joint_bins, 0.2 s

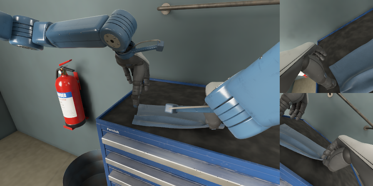R joints 9 101 -59 121 -48 -28 134, 545 -558 993, 39 1 -92, 92 10 39, 0, tips 19 58 174, 33 72 178, 6 76 177, -18 79 174, -41 81 157. L joints 65 -9 -89 88 30 -104 104, 595 -286 1017, -2 -1 -100, -97 -22 2, 109, tips 21 0 177, 30 -138 177, 6 -124 179, -18 -142 172, -41 -142 149. Torso joints 546. Camera 70 -560 1303, 80 42 -43, 45 -89 -4

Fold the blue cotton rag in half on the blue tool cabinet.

128 129 127 128 126 128 130 113 127 108 130 128 148 129 128 141 127 129 139 128 129 140 127 130 129 128 133 127 124 128 205 128 128 128 128 129 128 128 124 128 128 130 128 129 132 130 128
